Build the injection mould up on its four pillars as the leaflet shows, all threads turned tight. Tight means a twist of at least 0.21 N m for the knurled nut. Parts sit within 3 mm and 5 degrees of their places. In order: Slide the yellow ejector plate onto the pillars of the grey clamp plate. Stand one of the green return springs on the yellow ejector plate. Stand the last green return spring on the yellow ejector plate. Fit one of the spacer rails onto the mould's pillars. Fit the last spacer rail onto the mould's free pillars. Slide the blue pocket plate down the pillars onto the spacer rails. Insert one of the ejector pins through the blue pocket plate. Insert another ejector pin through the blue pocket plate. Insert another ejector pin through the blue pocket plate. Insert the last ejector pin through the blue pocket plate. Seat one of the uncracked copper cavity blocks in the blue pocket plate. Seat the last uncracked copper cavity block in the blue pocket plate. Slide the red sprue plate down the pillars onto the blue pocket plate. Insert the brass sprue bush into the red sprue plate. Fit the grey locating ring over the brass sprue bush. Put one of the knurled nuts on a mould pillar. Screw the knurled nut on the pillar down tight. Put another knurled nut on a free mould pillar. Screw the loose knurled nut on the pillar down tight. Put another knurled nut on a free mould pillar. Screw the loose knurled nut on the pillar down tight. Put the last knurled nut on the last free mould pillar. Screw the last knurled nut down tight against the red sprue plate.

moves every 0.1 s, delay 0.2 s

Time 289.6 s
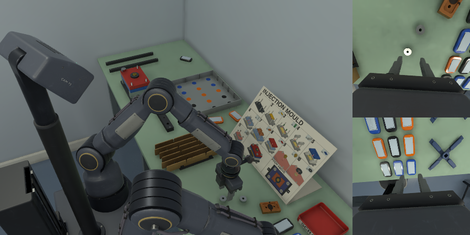C542 R552729328500600500542500409036e491620323 L547748411500600500541500409048e487641428

L498524508
L498524506
L499521503
L499517501
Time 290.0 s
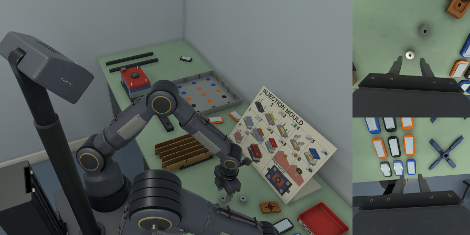C542 R552729328500600500542500409036e491620323 L547755413500600500542500409048e490645429

L498514501
L499508500
L499502500
hold
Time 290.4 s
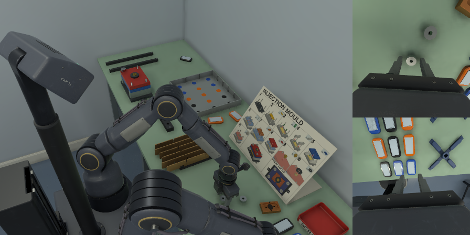C542 R552729328500600500542500409036e491620323 L547763414500600500542500409048e494649428

L499499500500500500460
L499499500500500500460
L499499500500500500460
L499499500500500500460
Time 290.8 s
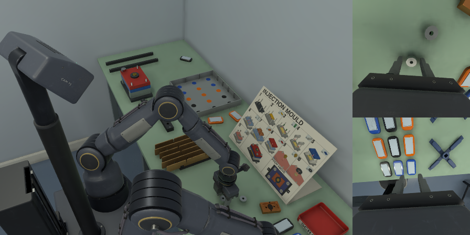C542 R552729328500600500542500409036e491620323 L547764414500600500542500409048e494649428

L499499500500500500471
hold
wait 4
R500500508500500500512 L499490501
R502502517 L499479501
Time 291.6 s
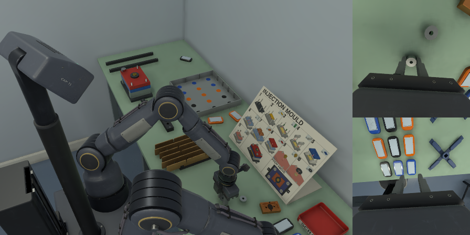C542 R552729328500600500542500409036e491620323 L547764414500600500542500409027e494649428

R503504529 L498466502
R505505538 L496458505
R507506548 L489454515
R508507555 L481458528
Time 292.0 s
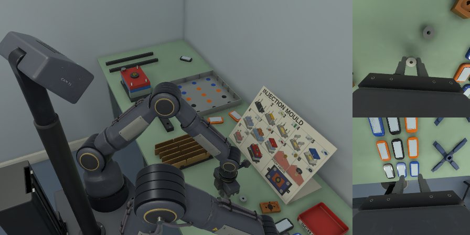C542 R553730334500600500542500409036e493620328 L547757414500600500542500409027e490645429

R508508559 L472468541500500500500
R509508560 L467476550
R509509560e511515544 L464480554
R509509561 L464480555
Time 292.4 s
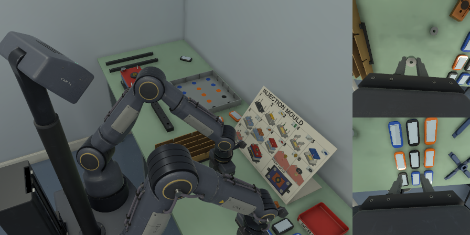C542 R557733356500600499542499409048e498623343 L540740425500600500542500409027e477634436

R509508560 L464480554
R509508559 L464481552
R509508558 L465481551
R509508556 L468483548
